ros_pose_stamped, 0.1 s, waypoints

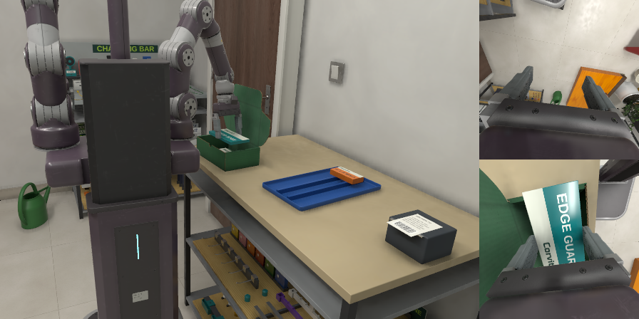R 164 -417 119, -20 -4 -98, -18 98 -1, 84. L 319 190 194, 14 2 -99, -7 100 1, 94. Base. Camera -1203 133 544, 86 -38 -34, -39 -92 4
right_pose: {position: {x: 0.1644, y: -0.4174, z: 0.1186}, orientation: {x: 0.088, y: -0.991, z: 0.014, w: 0.100}}
right_gripper: {position: 0.0836}
left_pose: {position: {x: 0.3191, y: 0.1900, z: 0.1945}, orientation: {x: -0.036, y: 0.997, z: 0.009, w: 0.072}}
left_gripper: {position: 0.0940}
base: {forward: 0.0000, left: 0.0000, turn_left: 0.000}

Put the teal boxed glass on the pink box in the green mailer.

right_pose: {position: {x: 0.1722, y: -0.4170, z: 0.1179}, orientation: {x: 0.081, y: -0.992, z: 0.011, w: 0.098}}
right_gripper: {position: 0.0807}
left_pose: {position: {x: 0.3186, y: 0.1898, z: 0.1946}, orientation: {x: -0.036, y: 0.997, z: 0.007, w: 0.073}}
base: {forward: 0.0000, left: 0.0000, turn_left: 0.001}
